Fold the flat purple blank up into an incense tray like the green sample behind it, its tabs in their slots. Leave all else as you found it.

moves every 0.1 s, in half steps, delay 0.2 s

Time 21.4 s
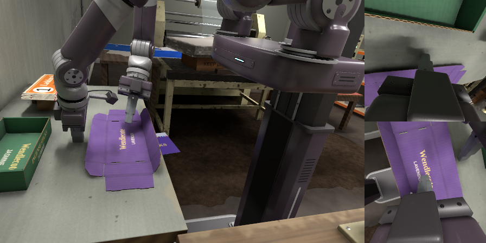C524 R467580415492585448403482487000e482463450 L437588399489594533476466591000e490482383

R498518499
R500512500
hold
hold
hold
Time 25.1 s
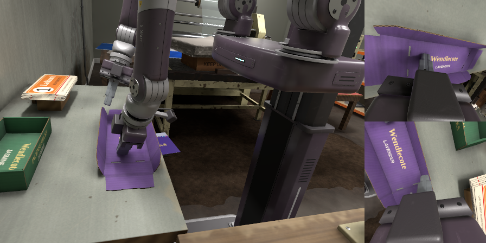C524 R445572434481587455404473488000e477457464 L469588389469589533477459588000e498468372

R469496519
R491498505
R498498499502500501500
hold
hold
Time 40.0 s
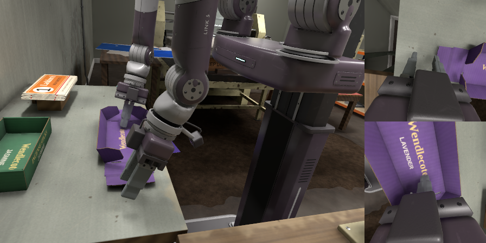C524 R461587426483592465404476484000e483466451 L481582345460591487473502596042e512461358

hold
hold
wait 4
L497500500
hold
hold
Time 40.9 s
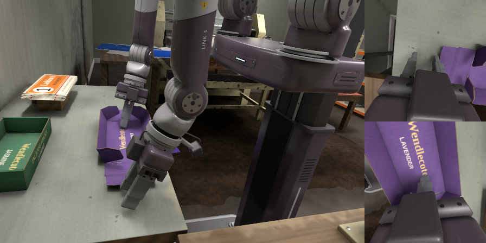C524 R461587426483592465404476484000e483466451 L481586345460591486473503596042e512465357

hold
R502484504500496487500
R499450507500492477500
R495424509501490476500
R500420516503490477540
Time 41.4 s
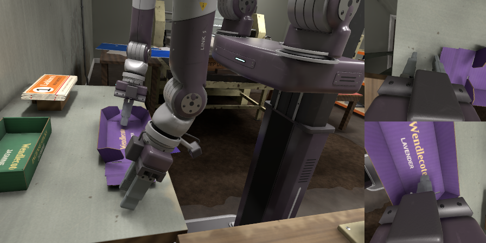C524 R461584426489593465403482482000e482464451 L481587345460591486473503596042e511465357

R500440536503492480540
R497466556502494484540
R492492565502496491540
R493508563500498497540
R497516539500500500516
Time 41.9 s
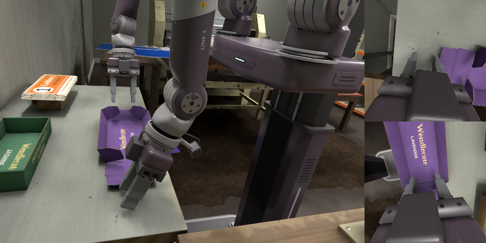C524 R460569435508594467403499474064e477450459 L481586345460591486473503596042e512465357

R502520514
R503520500
R503518500500500500500
R502518501
R503516500
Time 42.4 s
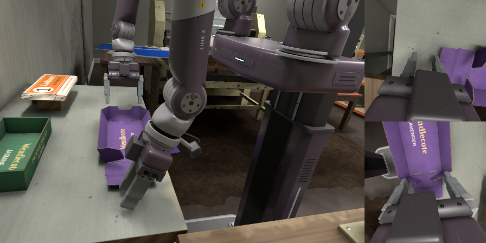C524 R459574441509594467403500474094e474453464 L481586345460591486473503596042e512465357

R505508494
R508508486
R508508483
R507510488
R505510494
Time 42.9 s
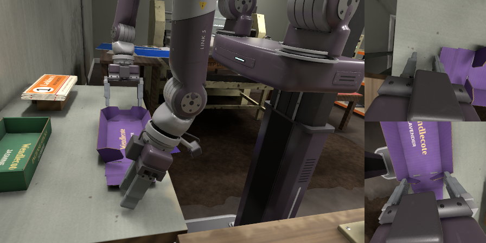C524 R459575441509594467403500474094e474455464 L481586345460591486473503596042e511465357

hold
hold
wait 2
L501500511
L502498520
L501486518
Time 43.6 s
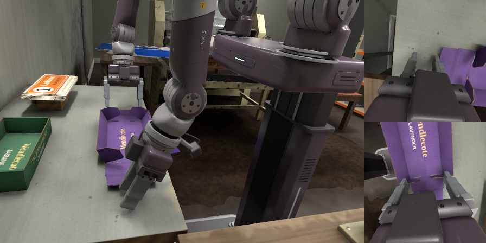C524 R459575439509594467403500474094e474455462 L481587345460591486473503596042e511465357

L499474517
L497466520
L496460525
L495458529
L492458532
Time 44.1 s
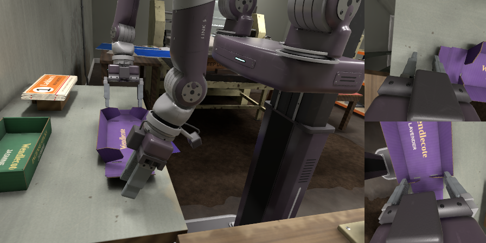C524 R459575439509594467403500474094e474455462 L481582349460591486473503596042e512460361

L489458543
L485460552
L483468563502500501500
L481478569503500502500
L481490566504500501500
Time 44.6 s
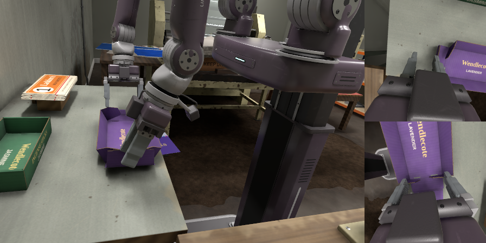C524 R459575439509594467403500474094e474455462 L478570359460591486473503596042e513450371

L484500556
L490502533
hold
L502500501
hold
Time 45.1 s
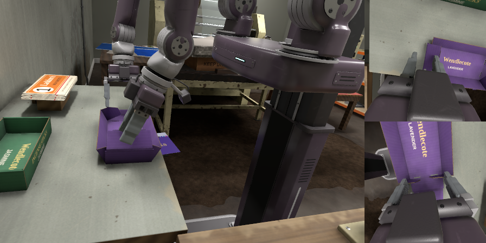C524 R459575439509594466403500474094e474455462 L474568374460591488473501596042e512448383

hold
hold
R503512500
R503514500500500500486
hold
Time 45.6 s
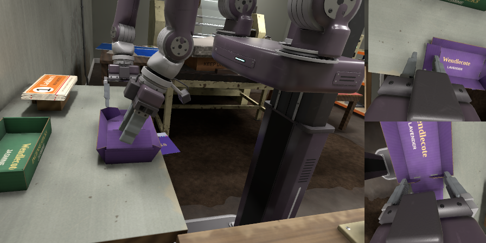C524 R459575439509594467403500474094e474455462 L474568374459591488473500596042e512448383

R503516500503500500480
hold
R502514501502500501490
R502516501
R500514500500500500492
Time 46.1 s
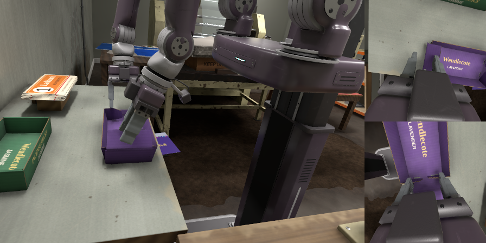C524 R459576439509594467403500474069e474456462 L474568374459591488473500596042e512448383

R500516500
R502514501502500501493
hold
R503512500
hold
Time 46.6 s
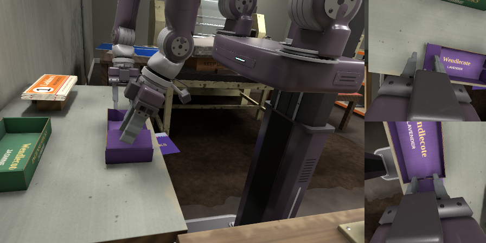C524 R459578439508594466403499474041e473457462 L474568374459591488473500596042e512448383

hold
hold
L497508510
L494516518500502500500
L492522519
L495526519
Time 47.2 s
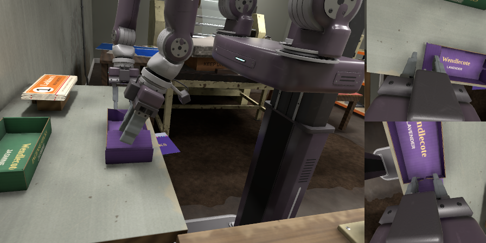C524 R459578439508594466403499474041e473457462 L473569376459591488473500596042e511448383

L501528518
L506530518500500500497
L509530515
L513530510501500498496
L515528504
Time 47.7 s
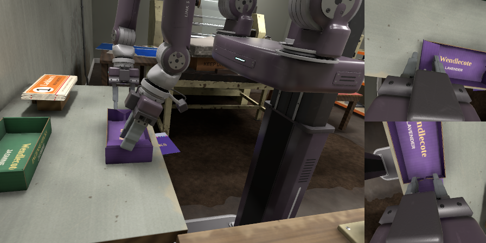C524 R459578439508594466403499474041e473457462 L473577381459590488474501596039e508455388

L513526500502500501494
L513526500
L510522497500500500497
L507512491
L507504485
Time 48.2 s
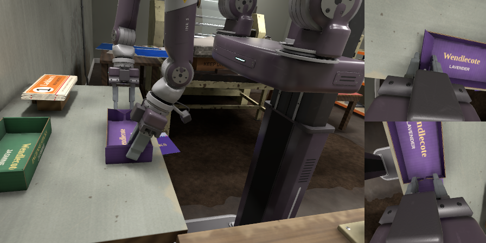C524 R459578439508594466403499474041e473457462 L476584382459591489473500596028e506462388

L504500488
hold
hold
L501498498500500500479
hold
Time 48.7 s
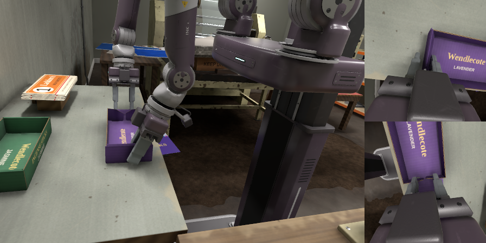C524 R459578439508594466403499474041e473457462 L477586380459591489474500596028e505464386

hold
hold
hold
hold
L504504498
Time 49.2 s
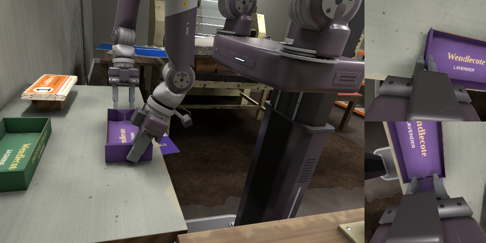C524 R459578439508594466404499474041e473457462 L477586380459591489474500596010e505464386

L504510498
L503512500
L503512500
L503512500498500499500
hold
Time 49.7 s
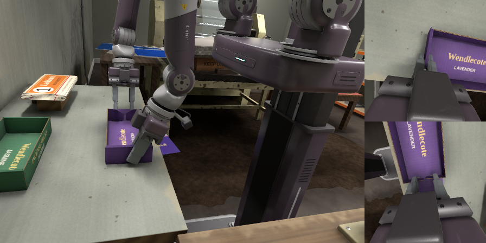C524 R459578439508594466404499474041e473457462 L477587379459590489474499596010e505465386

hold
hold
hold
L503510500500500500518
L502506501
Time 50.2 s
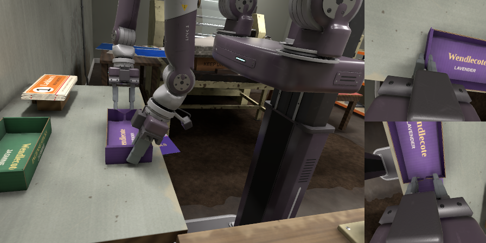C524 R459578439508594466404498474041e473457462 L477587379459590489474500596010e505466386

L498498506
L496492512
R504508498502500497481 L494490513
R506486489 L500492503
R511464473500500497490 L504496488500500500480
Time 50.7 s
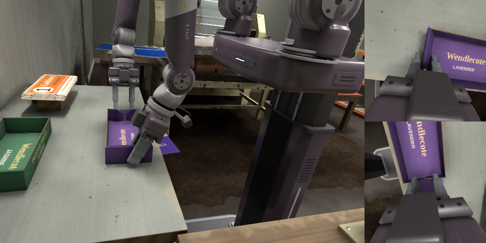C524 R459578439508594466403499474041e473457462 L477587380459590489474500596028e505465387

R511458445492500497500
R512470423486498492496 L507498495500500500500
R511484415483498489500
R508492412482498491497 L500500500
R507494411482498491500
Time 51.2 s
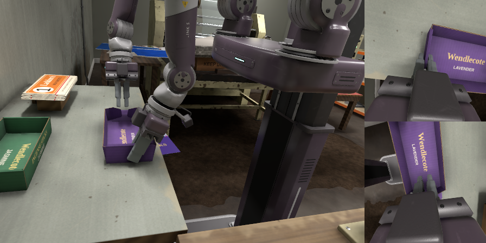C524 R461570425513591461404502473013e476453457 L477586379459591489473500596011e506464386

R510494411482498491500
R510496411482498491500
R510496411481498492491
R508496412481498492500
R507500414482498491500
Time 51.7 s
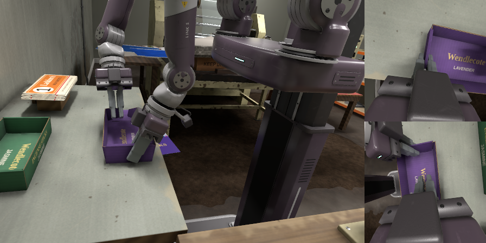C524 R463569401522582447405506470000e478459446 L477586379459591489474500596010e506464386

R508508425485500493500
R509516441
R509518459496500499500 L502498501
R508518471
R505516481
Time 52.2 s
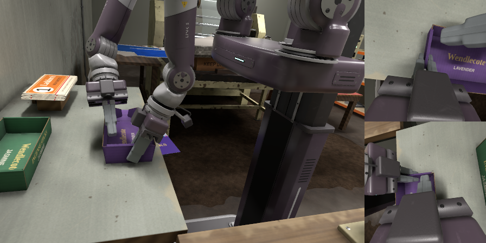C524 R465572380527574439406508468000e480469436 L477586379459591489474500596010e506464386

R504512488
R504512495 L502502501
R501512498 L500504500
R503514500 L499504502
R502518501 L499506502
